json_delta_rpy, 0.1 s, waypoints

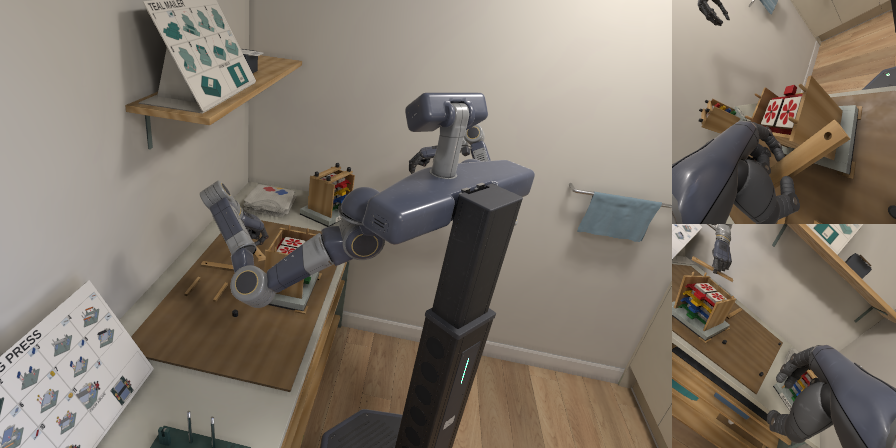R 401 -379 355, 18 19 -97, 68 68 26, 36, tips 15 21 124, 24 72 125, 7 72 125, -10 40 66, -21 39 60. L 482 288 209, 14 -1 -99, 7 100 0, 10, tips 18 -29 106, 19 -64 108, 6 -45 63, -10 -43 56, -22 -41 51. Base. Camera -642 948 1024, 65 -59 -48, -63 -77 9

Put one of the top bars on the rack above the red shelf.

{"right": {"position": {"x": 0.7, "y": -0.7, "z": -0.1}, "thumb": {"thumb_x": 0.1, "thumb_y": -0.7, "thumb_z": 0.0}, "index": {"index_x": 0.0, "index_y": -0.1, "index_z": 0.0}, "middle": {"middle_x": -0.3, "middle_y": -0.1, "middle_z": 0.0}, "ring": {"ring_x": 0.0, "ring_y": 0.2, "ring_z": 0.0}, "little": {"little_x": 0.2, "little_y": 0.0, "little_z": 0.2}}, "left": {"position": {"x": -19.7, "y": -65.7, "z": 35.0}, "rotation": {"roll": -0.5, "pitch": 0.8, "yaw": -18.1}, "grip": 0.00, "thumb": {"thumb_x": 0.0, "thumb_y": -9.4, "thumb_z": -4.3}, "index": {"index_x": 0.9, "index_y": 11.4, "index_z": -6.3}, "middle": {"middle_x": 0.0, "middle_y": 0.7, "middle_z": -0.2}, "ring": {"ring_x": 0.2, "ring_y": 0.5, "ring_z": 0.1}, "little": {"little_x": 0.4, "little_y": 0.0, "little_z": 0.0}}, "base": {"forward": 0.1, "left": 0.0, "turn_left": 0.0}}
